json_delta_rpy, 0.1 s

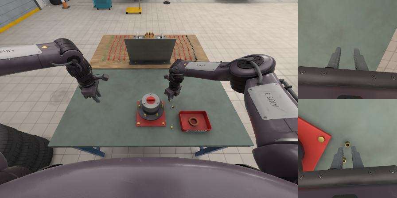R 578 -161 47, -1 0 -100, 61 -79 0, 19. L 478 288 193, 0 0 -100, -100 -9 0, 30. Base. Head 0 55. Camera 129 1 686, 57 0 -82, 0 -100 0

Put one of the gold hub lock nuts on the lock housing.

{"right": {"position": {"x": 1.2, "y": 0.3, "z": -4.6}}}
